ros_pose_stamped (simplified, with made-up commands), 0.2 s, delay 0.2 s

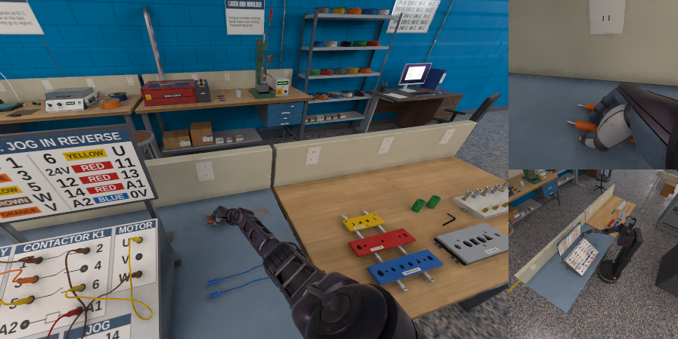R 639 -302 12, 41 55 -73, 83 -56 5, 13, tips 13 21 104, 12 57 106, 6 37 62, -8 34 55, -18 33 50. Base. Head -43 35. Camera 116 -63 670, 60 -56 -58, -69 -73 0
pose: {position: {x: 0.6388, y: -0.3021, z: 0.0123}, orientation: {x: -0.815, y: -0.446, z: -0.337, w: 0.152}}
gripper: {position: 0.0133}
thumb: {thumb_x: 0.0131, thumb_y: 0.0210, thumb_z: 0.1043}
index: {index_x: 0.0124, index_y: 0.0570, index_z: 0.1056}
middle: {middle_x: 0.0056, middle_y: 0.0368, middle_z: 0.0622}
ring: {ring_x: -0.0083, ring_y: 0.0339, ring_z: 0.0553}
little: {little_x: -0.0180, little_y: 0.0330, little_z: 0.0498}
base: {forward: 0.0000, left: 0.0000, turn_left: 0.000}
head: {pan: -0.755, tilt: 0.612}

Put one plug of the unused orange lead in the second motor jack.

pose: {position: {x: 0.6377, y: -0.3011, z: 0.0053}, orientation: {x: -0.816, y: -0.445, z: -0.336, w: 0.152}}
gripper: {position: 0.0073}
thumb: {thumb_x: 0.0123, thumb_y: 0.0247, thumb_z: 0.1042}
index: {index_x: 0.0123, index_y: 0.0514, index_z: 0.1056}
ring: {ring_x: -0.0083, ring_y: 0.0339, ring_z: 0.0554}
little: {little_x: -0.0175, little_y: 0.0332, little_z: 0.0491}
head: {pan: -0.752, tilt: 0.613}
